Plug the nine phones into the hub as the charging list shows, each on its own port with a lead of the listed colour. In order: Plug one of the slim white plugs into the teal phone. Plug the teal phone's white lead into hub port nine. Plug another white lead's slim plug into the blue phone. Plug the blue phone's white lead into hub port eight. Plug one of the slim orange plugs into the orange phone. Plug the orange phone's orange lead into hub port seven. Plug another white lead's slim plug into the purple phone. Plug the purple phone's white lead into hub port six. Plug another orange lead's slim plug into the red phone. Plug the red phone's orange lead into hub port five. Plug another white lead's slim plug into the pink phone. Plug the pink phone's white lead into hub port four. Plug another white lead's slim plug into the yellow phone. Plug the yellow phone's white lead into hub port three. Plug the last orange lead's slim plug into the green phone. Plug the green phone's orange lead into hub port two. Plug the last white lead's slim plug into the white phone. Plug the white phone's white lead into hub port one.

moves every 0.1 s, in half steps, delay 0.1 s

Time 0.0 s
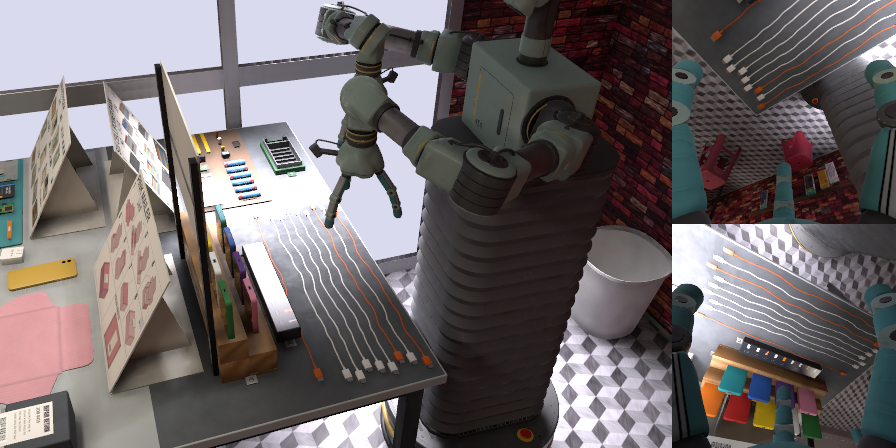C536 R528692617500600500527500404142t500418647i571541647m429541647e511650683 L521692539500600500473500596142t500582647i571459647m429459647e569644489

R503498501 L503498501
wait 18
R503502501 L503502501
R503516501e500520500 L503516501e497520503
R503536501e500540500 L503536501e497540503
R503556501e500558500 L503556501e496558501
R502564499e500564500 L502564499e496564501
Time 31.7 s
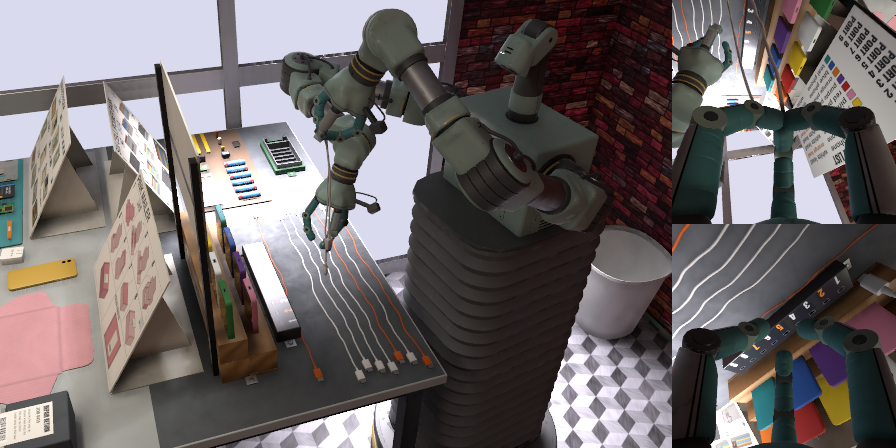C536 R503733564472593476430462440029t500477646i519511646m481511646e490666640 L502647529456588517458496409000t500507634i507496633m494496633e570635479

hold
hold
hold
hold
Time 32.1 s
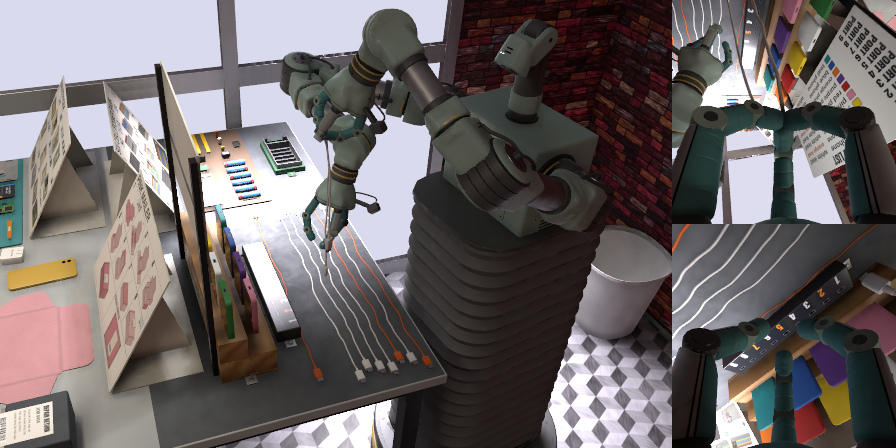C536 R503733564472593476430462440029t500477646i519511646m481511646e490666640 L502647529456588517458496409000t500507634i507496633m494496633e570635479

R504498499
R508496493500502500500
R514494483502504499500
R525490467501506497500
R537486451503510497500
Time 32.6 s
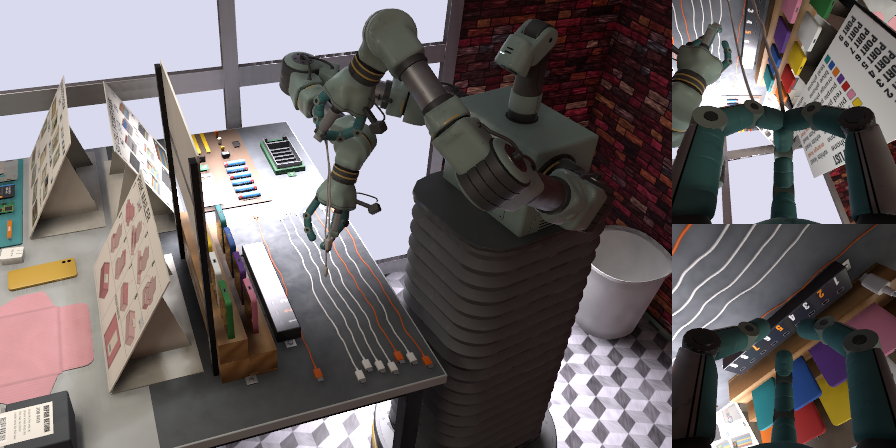C536 R504733563471593476429463440029t500477646i519511646m481511646e490665639 L502647529456588517458496409000t500507634i507496633m494496633e570635479

R552482430503514495500
R557482413503516497500
R542484412499514503500
R515490420493510513500e510490405
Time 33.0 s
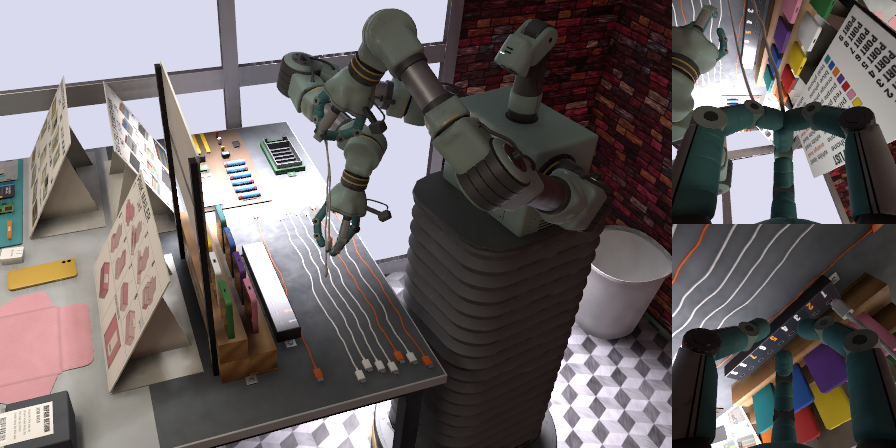C536 R510731554472594479425465444029t500477646i519511646m481511646e490659623 L502647529456588517458496409000t500507634i507496633m494496633e570635479

R487496437488506521500
R469500455484502524500
R468502470487500519500
R475500480490500514500
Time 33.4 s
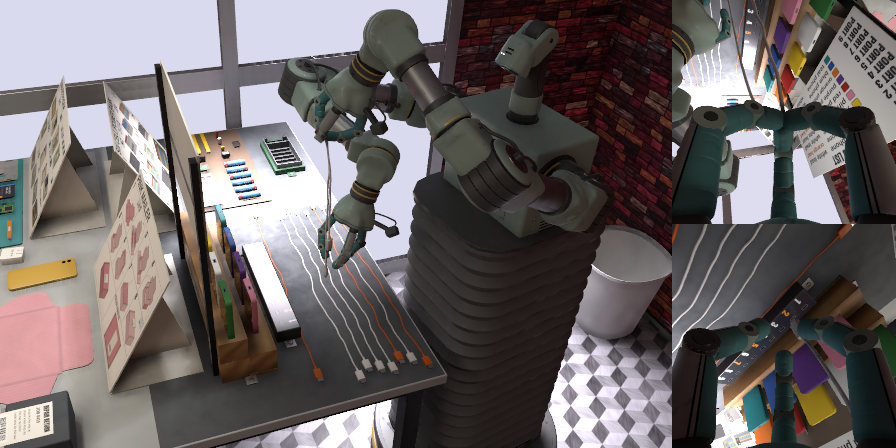C536 R509730542462589476426455450029t500477646i519511646m481511646e491659610 L503647529456588517458496409000t500507634i507496633m494496633e570635479

R486500490
R494498495495500506500
R499498498
hold
